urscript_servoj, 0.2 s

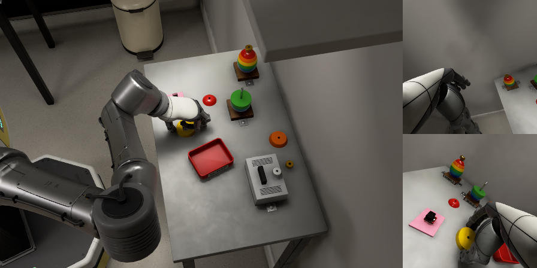R joints 90 76 -98 140 48 -78 111, 562 -248 16, 1 0 -100, 95 -32 1, 52, tips 13 16 134, 25 84 135, 7 84 135, -11 44 71. L joints 107 40 -62 92 77 -97 74, 675 4 312, 0 0 -100, -100 0 0, 104, tips 9 10 133, 25 -112 135, 7 -113 135, -11 -113 131. Torso joints 565. Base. Camera 338 -782 969, 23 45 -87, 88 -47 -1
servoj([1.5665, 1.3231, -1.7097, 2.4488, 0.8373, -1.3692, 1.9459]) # right
rq_move(127) # right
set_thumb([0.013, 0.016, 0.134]) # right
set_index([0.025, 0.084, 0.135]) # right
set_middle([0.007, 0.084, 0.135]) # right
set_ring([-0.011, 0.044, 0.071]) # right
servoj([1.8705, 0.6914, -1.0828, 1.6127, 1.3364, -1.6960, 1.2878]) # left
rq_move(0) # left
set_thumb([0.009, 0.010, 0.133]) # left
set_index([0.025, -0.112, 0.135]) # left
set_middle([0.007, -0.113, 0.135]) # left
set_ring([-0.011, -0.113, 0.131]) # left
set_torso([0.565])
set_base([0.000, 0.000, 0.0000])

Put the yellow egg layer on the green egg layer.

rq_move(137) # right
set_index([0.026, 0.083, 0.136]) # right
set_middle([0.006, 0.083, 0.135]) # right
